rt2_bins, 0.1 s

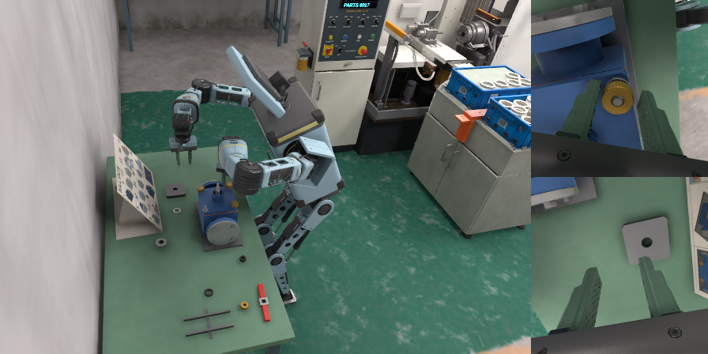R 504 -47 211, 0 0 -100, 100 -1 0, 38. L 329 104 179, 1 0 -100, -91 42 -1, 38. Base. Camera 649 1460 1357, -26 -73 -63, -96 28 8

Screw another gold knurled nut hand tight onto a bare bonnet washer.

0 128 128 128 128 128 128 166 128 128 128 128 128 127 167 128 128 128
